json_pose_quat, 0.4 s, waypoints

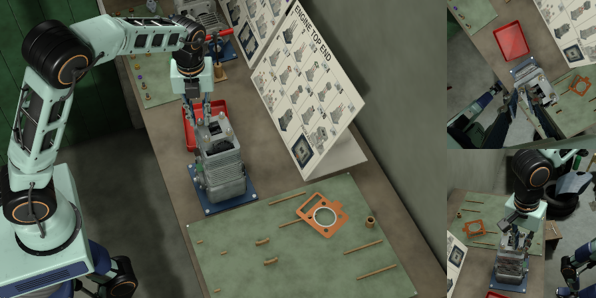R 440 172 252, 1 0 -100, 95 -30 1, 21. Base. Camera 258 -830 1469, 14 58 -80, 95 -31 -7
{"arm": {"position": [0.440, 0.172, 0.252], "rotation": [0.003, 0.806, 0.592, 0.001], "gripper": 0.021}, "base": [0.000, 0.000, 0.000]}

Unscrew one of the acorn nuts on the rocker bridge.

{"arm": {"position": [0.440, 0.172, 0.253], "rotation": [0.004, 0.990, 0.144, 0.001]}}
